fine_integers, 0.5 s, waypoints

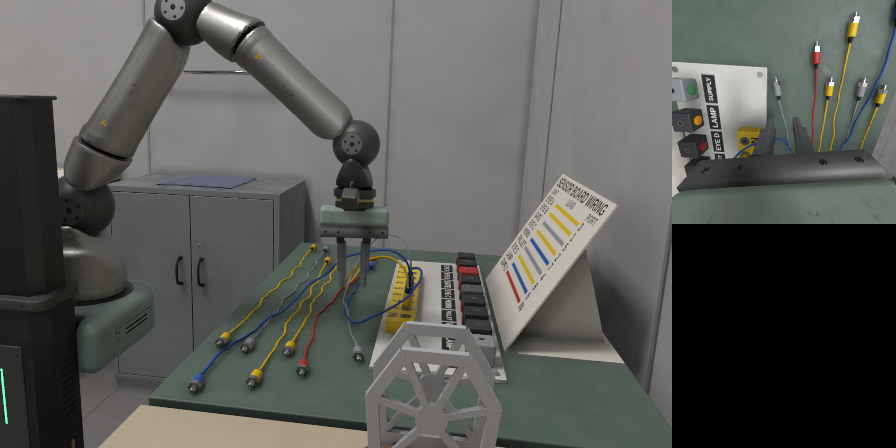R 35 -494 123, -6 -1 -100, -15 99 0, 24. Base. Camera -896 -620 413, 97 16 -21, 17 -98 3
3540,-49363,12278,2240,-30713,134,2388,0,0,0

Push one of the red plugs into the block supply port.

-4066,-43117,6332,1730,-25010,529,2388,2,0,0
